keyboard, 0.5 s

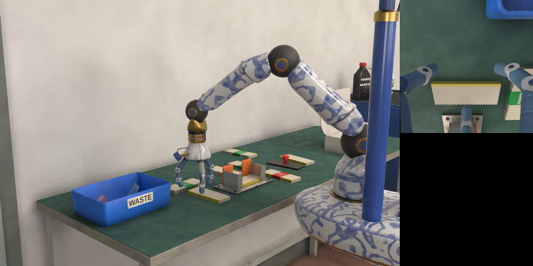R -12 510 1552, 0 100 0, -27 0 96, 95, tips 0 -56 147, 48 28 147, -48 28 147. Base. Camera 1387, 0 21 98, 100 1 0

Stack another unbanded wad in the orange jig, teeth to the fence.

> d19 f19 w19
